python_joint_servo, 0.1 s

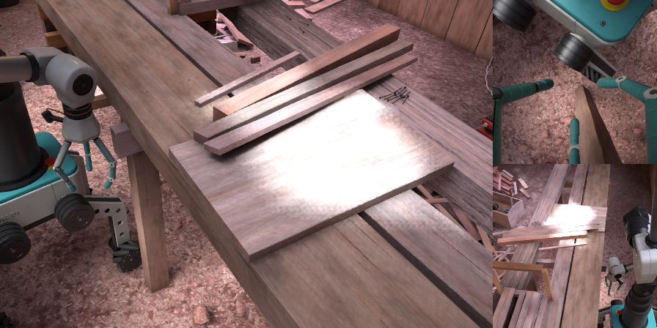R joints -40 4 -9 121 -1 -75 4, 127 -214 436, -3 6 -100, 100 8 -2, 76, tips 0 -43 200, 39 23 200, -38 22 200. Torso joints 258. Camera -154 -1077 1203, 53 56 -64, 76 -65 5
arm.servo_j([-0.699, 0.066, -0.154, 2.110, -0.012, -1.311, 0.076])
arm.gripper.move(0.076)
arm.move_thumb(0.000, -0.043, 0.200)
arm.move_index(0.039, 0.023, 0.200)
arm.move_middle(-0.038, 0.022, 0.200)
torso.move(0.258)

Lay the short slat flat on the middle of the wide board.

arm.servo_j([-0.700, 0.066, -0.154, 2.110, -0.013, -1.309, 0.076])
arm.gripper.move(0.054)
arm.move_thumb(0.000, -0.031, 0.200)
arm.move_index(0.028, 0.017, 0.200)
arm.move_middle(-0.027, 0.016, 0.200)
